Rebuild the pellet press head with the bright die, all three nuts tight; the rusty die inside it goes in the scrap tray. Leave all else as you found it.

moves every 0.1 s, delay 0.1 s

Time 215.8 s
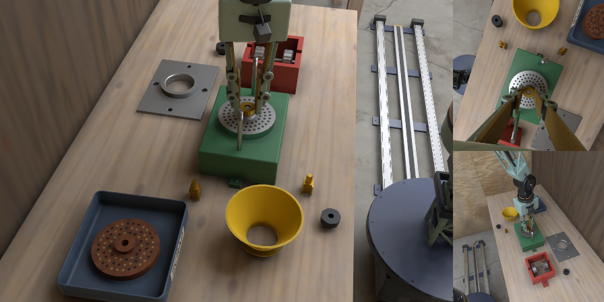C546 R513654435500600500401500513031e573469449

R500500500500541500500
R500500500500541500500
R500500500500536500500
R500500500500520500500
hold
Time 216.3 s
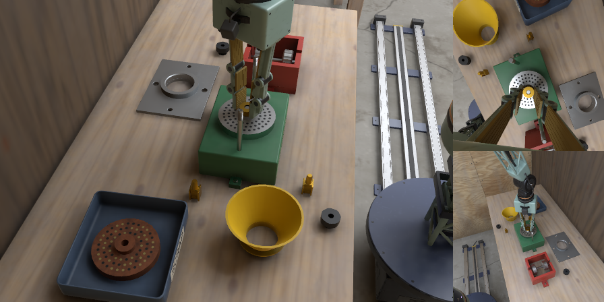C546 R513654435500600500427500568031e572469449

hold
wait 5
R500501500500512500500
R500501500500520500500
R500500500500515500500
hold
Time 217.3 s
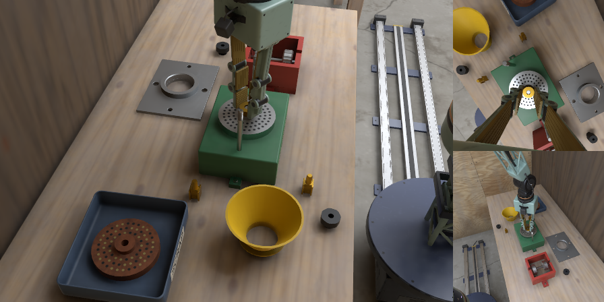C546 R513654435500600500440500580031e572469449

hold
R500500500500501500513
hold
hold
hold
hold
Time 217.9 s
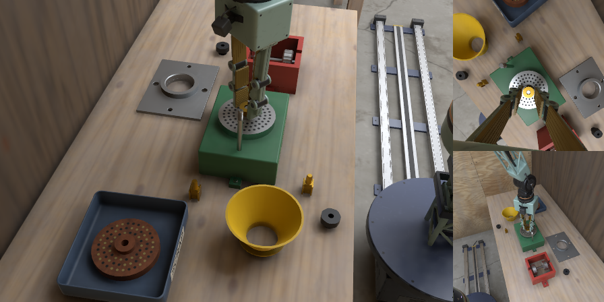C546 R513654435500600500442500581044e572469449

hold
hold
hold
R500489500
R500476501500499500540
R502459506500494500540
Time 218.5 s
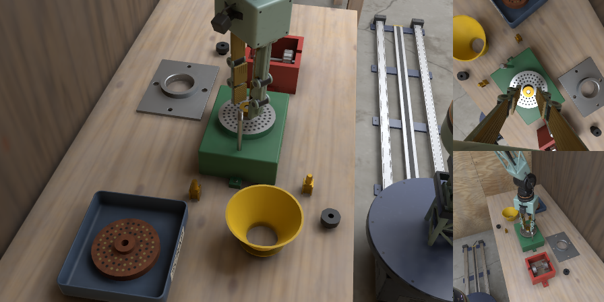C546 R513649435500600500441500581044e576466450

R504450514500489500540
R509452528500486499540
R513463542500484499540
R516483553500483499540
R518498560500483499540
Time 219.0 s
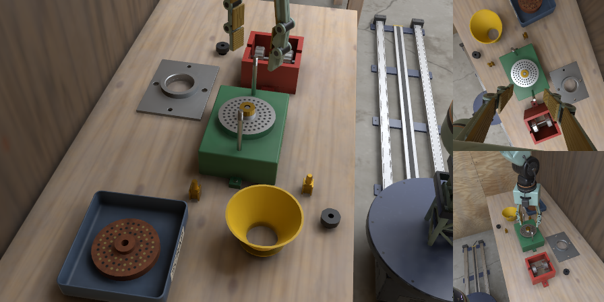C546 R518629453499600499422500563102e593452463

R518512562501483499540
R518520561502483499540
R518527558502483499528
R517532556502484499500
R516536551502484500500
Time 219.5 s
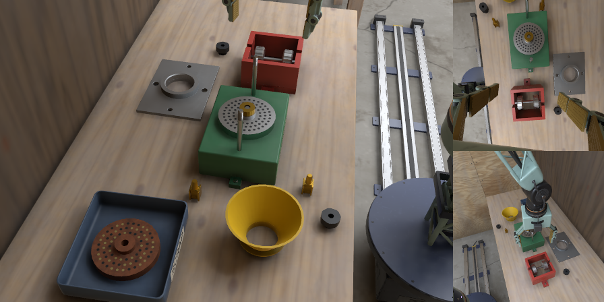C546 R527640485500600498406500535158e589454481

R514537544502486500500
R510531530503491499500
R505522517503496500500
R502512506503498500500
hold
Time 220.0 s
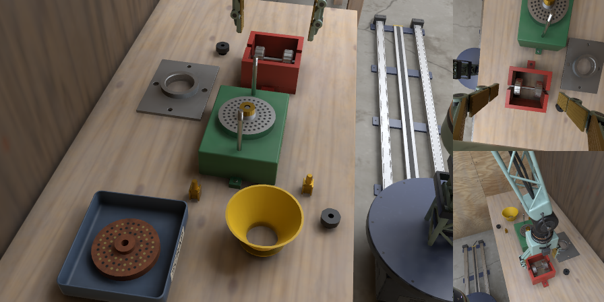C546 R532654499500600499402500520158e580462491

R501501500
hold
hold
hold
R499506500
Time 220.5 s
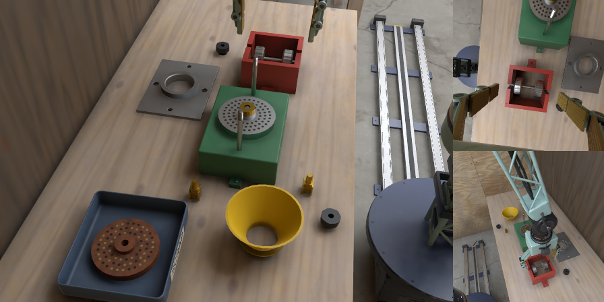C546 R532654499500600500402500520158e580462490

R499514500
R500522501
R501525501
R500525500
R499523500500501500500
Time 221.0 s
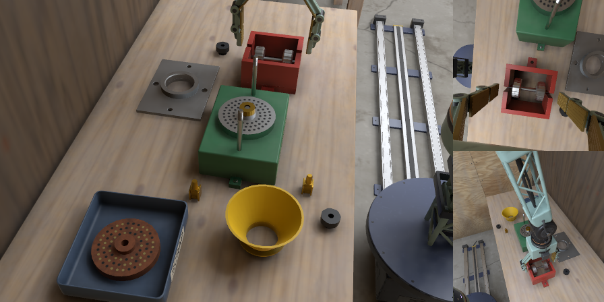C546 R532665499500600500402500520158e571469492

R500517500
R500511500
hold
R500501500
R500500500
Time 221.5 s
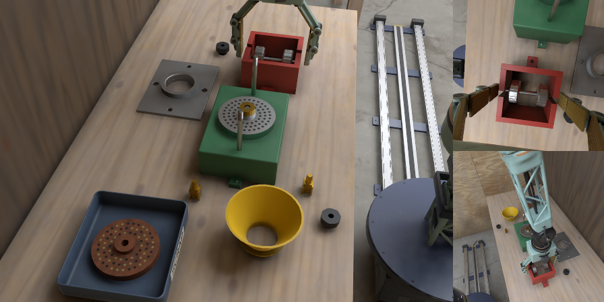C546 R532670499500600500402500520158e566473493

R500500500500500500464
hold
R500500500
hold
hold
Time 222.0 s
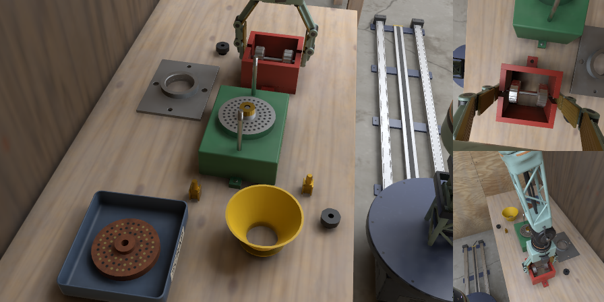C546 R532671499500600500402500520138e566473493

hold
hold
hold
R500493500
R500484500
R500469500
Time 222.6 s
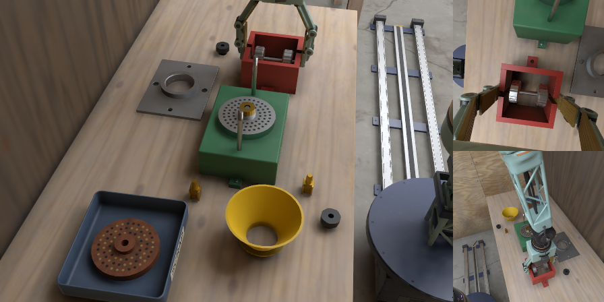C546 R532669499501600500402501520138e567472492

R499456500
R499441500
R500437499
R499440496
R496447492
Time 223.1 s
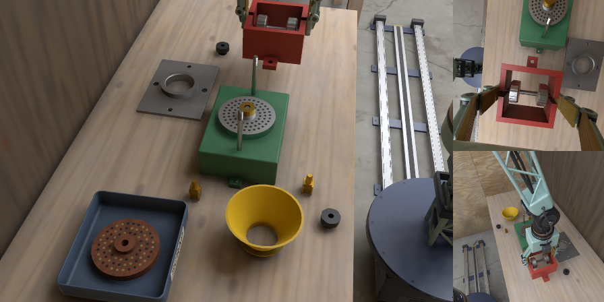C546 R531643498501600500402501520138e588456488

R495450484
R493453475
R489460467
R488465461
R486472457499499501500
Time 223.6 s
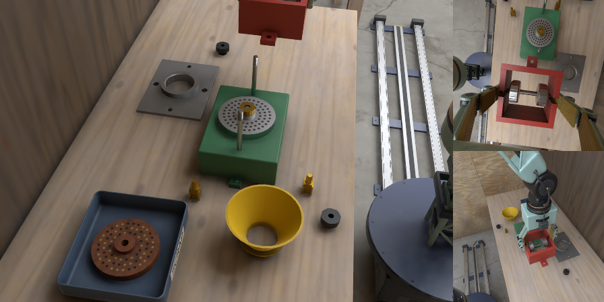C546 R527622484501600501402501521138e602447478

R486476455
R485482453
R486486452
R484490451
R485493452
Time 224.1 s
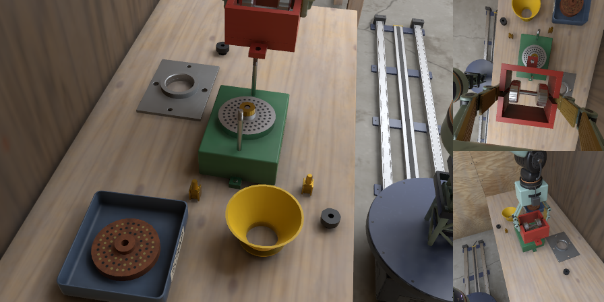C546 R520616458501600502402501520138e602447466

R485498452
R486503454
R488510462
R491513472
R496512485
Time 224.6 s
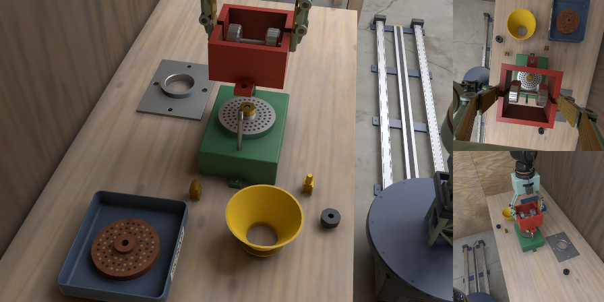C546 R513622436501600501402501520138e594453454

R498508495
R500502500
hold
hold
hold
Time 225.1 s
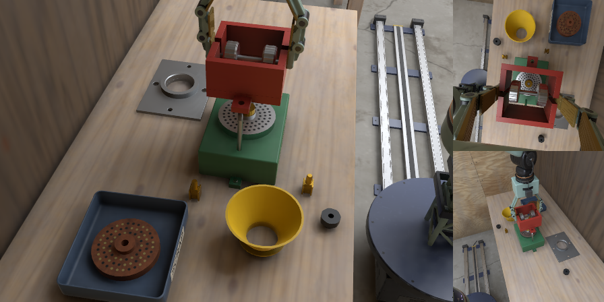C546 R513626435501600500402501520138e591455453

R501497500
R501500501
R501501501
R500499500
R500497500
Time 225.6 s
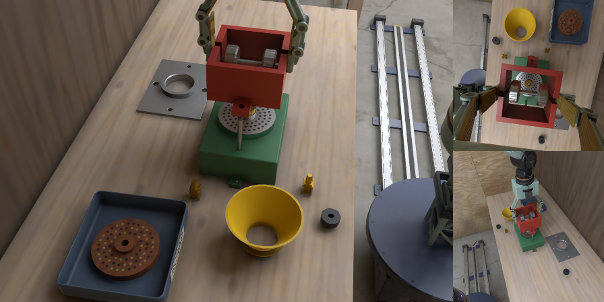C546 R513629435500600500402500520138e589456453

hold
hold
hold
hold
R501500500
R500508500
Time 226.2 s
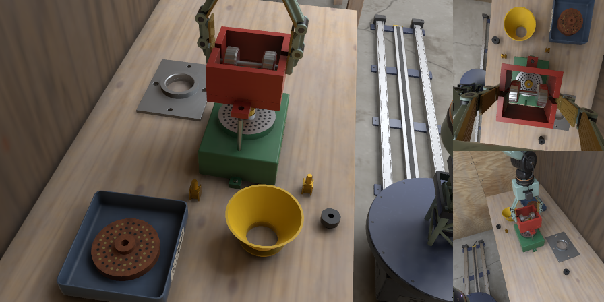C546 R513630435500600500402500520138e588456453

R500517500
R501520500
R501524501
R501523501
R500520501
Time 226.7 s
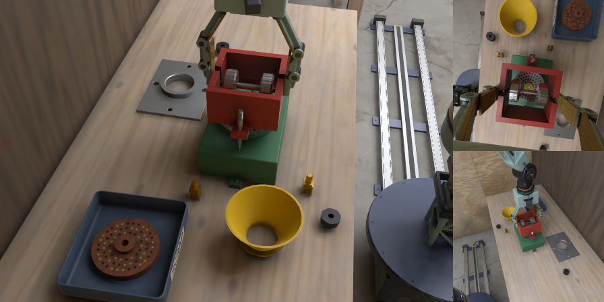C546 R513645435500600500402500520138e579463451

R501518500
R501512500
R501506500
hold
R501497500
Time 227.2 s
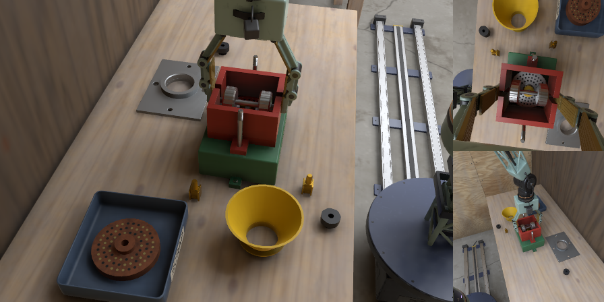C546 R513653435500600500402500520138e573468449

hold
hold
R500503500500500500512
hold
hold
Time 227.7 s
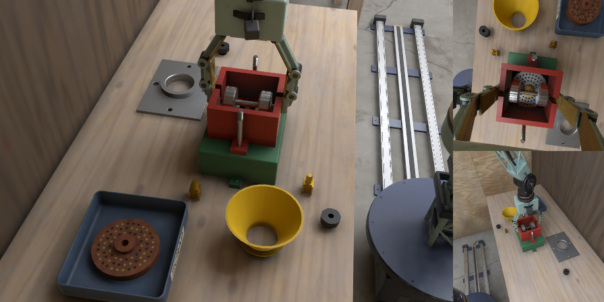C546 R513653435500600500402500520138e573468449

hold
hold
hold
hold
hold
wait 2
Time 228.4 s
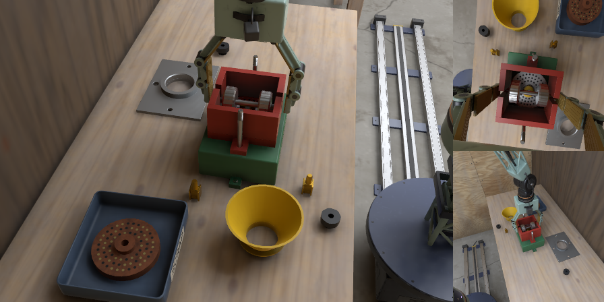C546 R513654435500600500402500520150e573468449

R501490500
R500478500
R500466500
R499461500500500500460
R499454498500500500460
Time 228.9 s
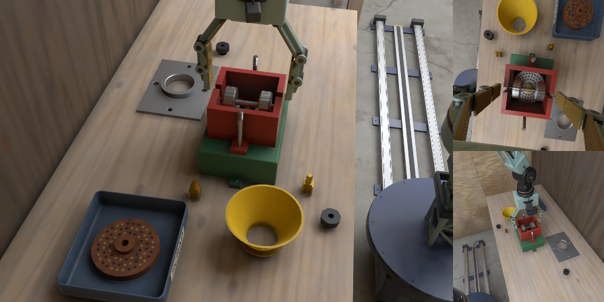C546 R513641435500600500402500520150e582461451

R497450495500500499460
R493451490500500499460
R489455485500500499460
R484463477501500499460
R478477469500500499460
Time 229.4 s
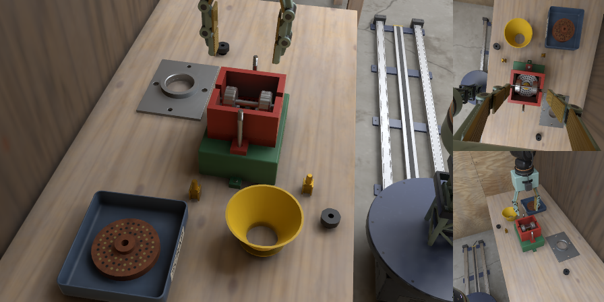C546 R508615429499600500402499520090e594453451

R474498463500500499460
R474516462500500500460
R474530464500500501467
R477536468499500501500
R480541472
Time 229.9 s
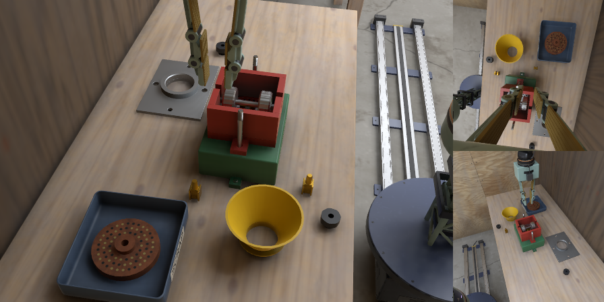C546 R495623410501600501402501520028e581464439

R483545475
R486548479
R488549483
R490550486
R493549490
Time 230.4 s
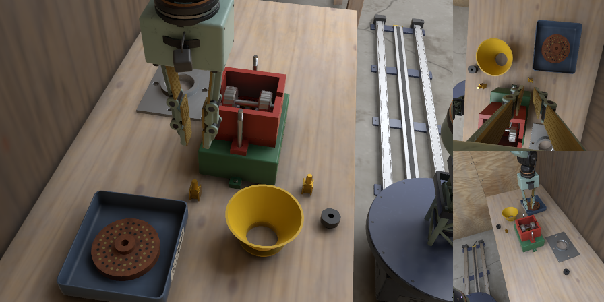C546 R488648399501600501402501520028e565481429

R496540494
R498527498
R500513500
hold
R500501500
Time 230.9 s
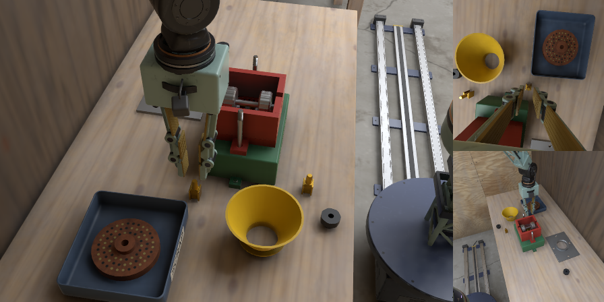C546 R487661398500600500402500520028e560488427

hold
R500501500
hold
R500503500
R500509500
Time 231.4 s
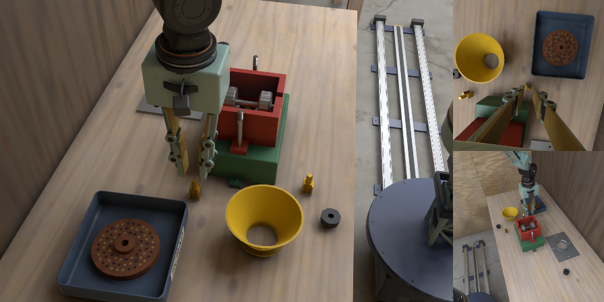C546 R487661398500600500402500520028e559488427

R500516500
R500521501
R499520500
R500514500
R500507500
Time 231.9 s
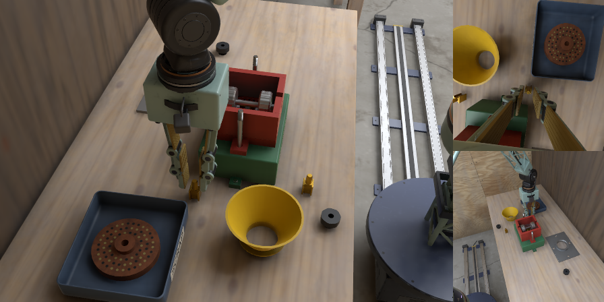C546 R487671398500600500402500520028e555494425

hold
hold
hold
R500500500500500500472
hold
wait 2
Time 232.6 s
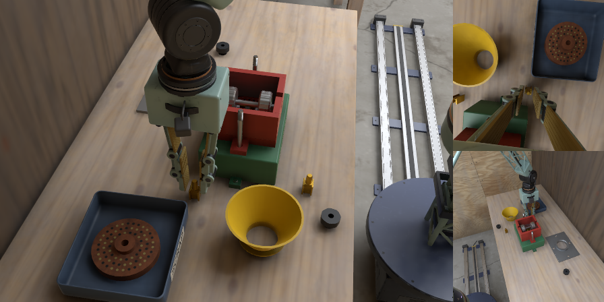C546 R487671398500600500402500520028e555494425

hold
hold
hold
hold
hold
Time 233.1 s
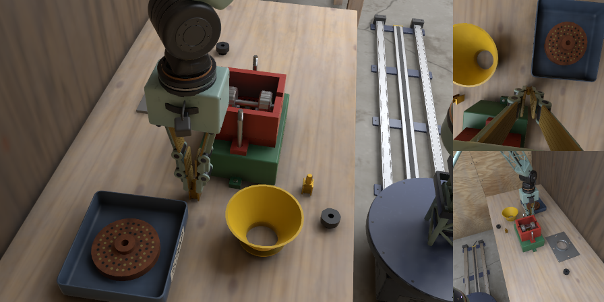C546 R487671398500600500402500520011e555494425

hold
R500489500
R500476501
R502457504
R503446508
R504439516
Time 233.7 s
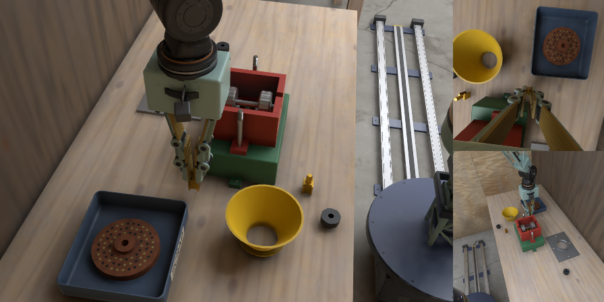C546 R487658399499600500402499520011e563484429

R506441524
R509446533
R512452542
R514464551
R515477556
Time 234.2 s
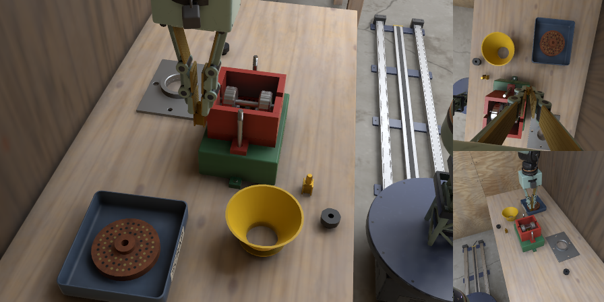C546 R492629416499600499402499520011e578465445

R514495553
R512510545
R508520528
R504520512
R501513503
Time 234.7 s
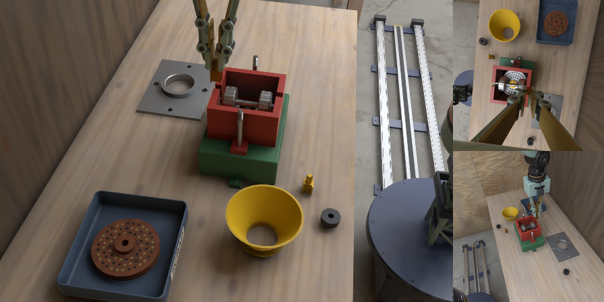C546 R498631438500600498402500520011e579463455

hold
hold
hold
R500501500
R500502499
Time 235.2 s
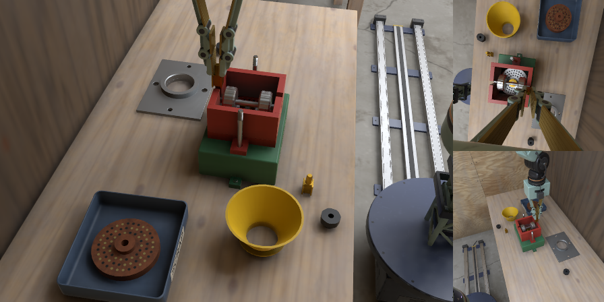C546 R498633438500600500402500520011e578463454

R499503499500499500500
R500503500
R500503500
R500502500
R500501500
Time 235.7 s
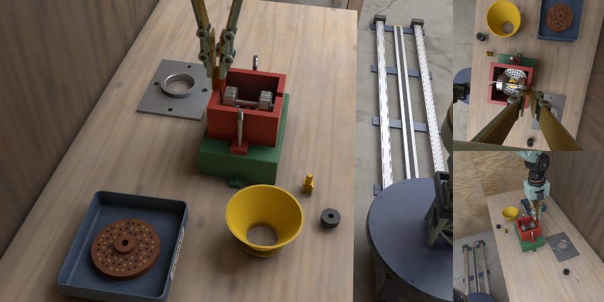C546 R497635438500600500402500519011e577464454

hold
hold
R500507500
R500514500
R500516500
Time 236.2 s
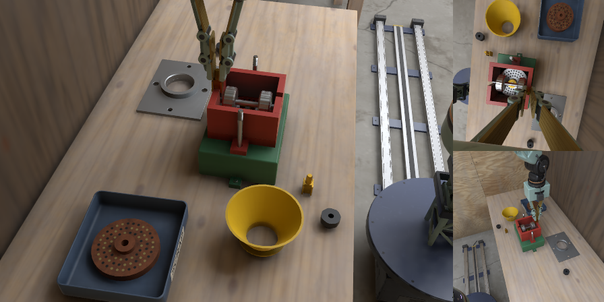C546 R497638438500600500402500519011e575466453

R501512500
R500506500
hold
hold
R500500500500500500513
hold
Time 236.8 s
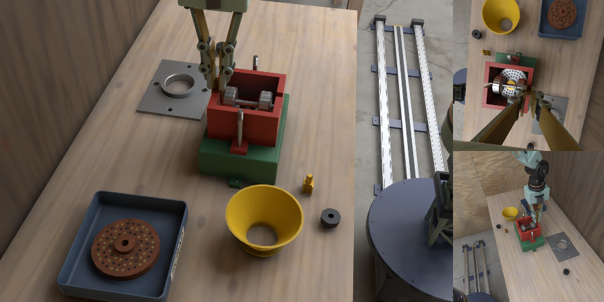C546 R498641438500600500402500519011e573467453

hold
hold
hold
hold
hold
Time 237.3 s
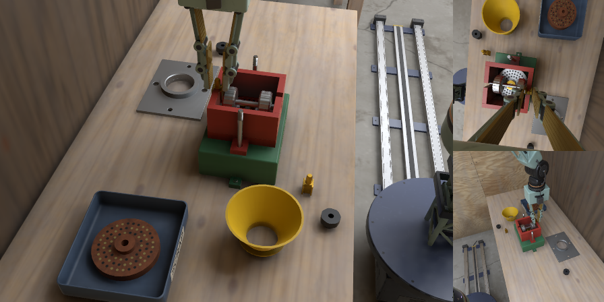C546 R498641438500600500402500519024e573467453

R500490500
R501479499
R507473495
R515475488500500500504
R530479476
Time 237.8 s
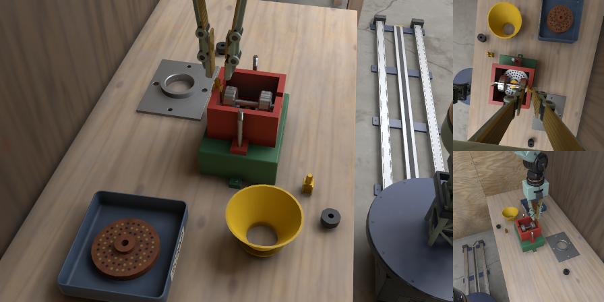C546 R501631436500600500402500519024e581461453

R542483465
R548493460
R550502459
R549513460
R546523461
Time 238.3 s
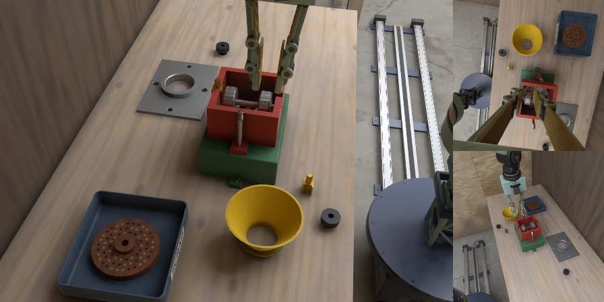C546 R526629415498600501402498519028e597453442

R540536466
R534546472
R524554480498501498500
R515554488
R508544495
